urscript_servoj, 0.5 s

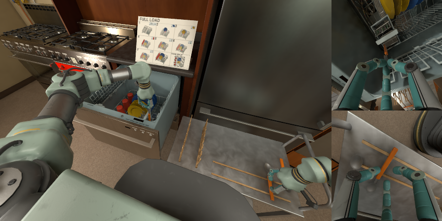R joints 58 64 -93 93 -127 69 107, 412 -425 224, 0 0 -100, 4 100 0, 34, tips 0 -25 147, 21 12 146, -22 13 147. L joints 78 45 -88 81 112 -98 -113, 557 308 374, 0 0 -100, 100 0 0, 2, tips 0 10 147, 8 -4 145, -6 -5 145. Torso joints 362. Base. Head 20 48. Camera 100 26 920, 63 23 -74, 34 -94 0
servoj([1.0148, 1.1216, -1.6264, 1.6254, -2.2119, 1.2114, 1.8707]) # right
rq_move(194) # right
set_thumb([0.000, -0.025, 0.147]) # right
set_index([0.021, 0.012, 0.146]) # right
set_middle([-0.022, 0.013, 0.147]) # right
servoj([1.3611, 0.7781, -1.5380, 1.4207, 1.9633, -1.7157, -1.9700]) # left
rq_move(251) # left
set_thumb([0.000, 0.010, 0.147]) # left
set_index([0.008, -0.004, 0.145]) # left
set_middle([-0.006, -0.005, 0.145]) # left
set_torso([0.362])
set_base([0.000, 0.000, 0.0000])
set_head([0.3494, 0.8362])

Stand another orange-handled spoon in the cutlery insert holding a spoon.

servoj([0.9403, 1.0586, -1.6203, 1.5142, -2.1958, 1.1279, 1.8496]) # right
rq_move(197) # right
set_thumb([0.000, -0.023, 0.147]) # right
set_index([0.020, 0.011, 0.146]) # right
set_middle([-0.020, 0.012, 0.147]) # right
servoj([1.2408, 0.8238, -1.5100, 1.5097, 1.7646, -1.5395, -1.9581]) # left
rq_move(255) # left
set_thumb([0.000, -0.004, 0.139]) # left
set_index([0.005, 0.004, 0.142]) # left
set_middle([-0.003, 0.005, 0.140]) # left
set_base([0.000, 0.000, 0.0006])
